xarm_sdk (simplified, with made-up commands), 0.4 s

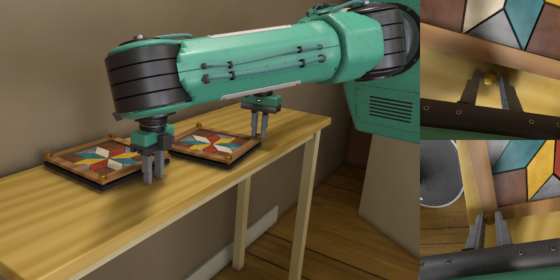R 454 -21 908, 0 0 -100, 98 20 0, 17. L 500 368 874, 0 0 -100, 16 -99 0, 32. Base. Camera -171 976 1280, 60 -73 -33, -76 -64 4
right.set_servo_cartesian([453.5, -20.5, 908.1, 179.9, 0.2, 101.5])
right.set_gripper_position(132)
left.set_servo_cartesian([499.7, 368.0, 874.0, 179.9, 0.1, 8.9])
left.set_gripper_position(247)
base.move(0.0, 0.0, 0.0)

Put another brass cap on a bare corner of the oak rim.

right.set_servo_cartesian([452.7, -20.9, 906.1, 179.9, 0.2, 102.0])
right.set_gripper_position(248)
left.set_servo_cartesian([499.4, 368.0, 874.2, 179.9, 0.1, 9.0])
base.move(0.0, -0.1, 0.0)
